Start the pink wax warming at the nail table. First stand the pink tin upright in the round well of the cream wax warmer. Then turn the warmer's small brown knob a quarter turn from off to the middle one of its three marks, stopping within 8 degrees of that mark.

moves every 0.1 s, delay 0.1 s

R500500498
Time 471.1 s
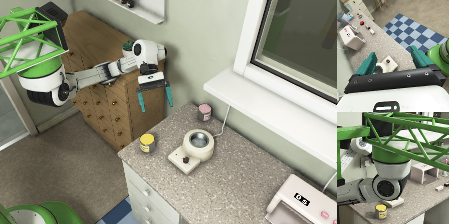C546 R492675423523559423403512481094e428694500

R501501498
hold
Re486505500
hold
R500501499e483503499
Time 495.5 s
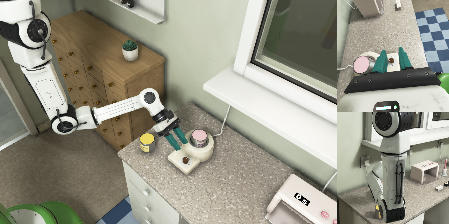C546 R516714410557564449433501426033e403688418

hold
hold
hold
hold
hold
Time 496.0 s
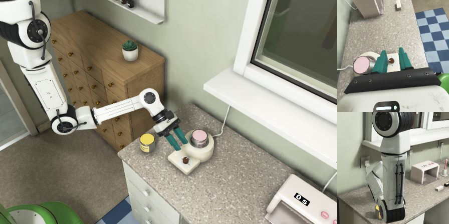C546 R516714410557564449433501426033e403688418

done
